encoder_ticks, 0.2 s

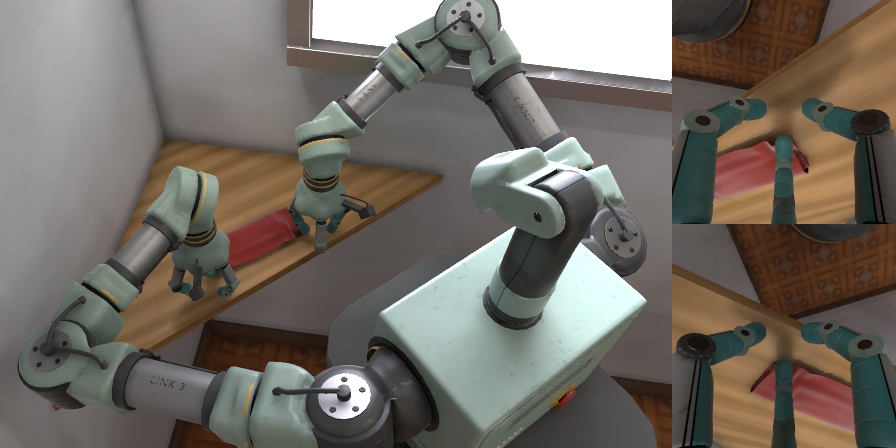R joints 116 9 -127 108 -88 62 160, 432 -22 893, 0 0 -100, 4 100 0, 38, tips 0 -27 146, 23 13 146, -23 13 147. L joints 77 44 -75 115 -139 123 114, 450 201 894, 0 0 -100, 5 100 0, 37, tips 0 27 147, 23 -13 146, -23 -13 147. Torso joints 321. Base. Camera -146 413 1858, 47 -39 -79, -59 -81 4
3368,2149,605,3276,1047,2757,3866,38,0,-27,146,23,13,146,-23,13,147,2929,2543,1193,3352,470,3446,3347,37,0,27,147,23,-13,146,-23,-13,147,321,0,0,2048

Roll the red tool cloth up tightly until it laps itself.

3374,2147,610,3278,1053,2762,3865,38,0,-27,146,23,13,147,-23,13,147,2937,2540,1194,3355,474,3453,3350,38,0,27,147,24,-14,147,-23,-14,147,321,0,0,2048
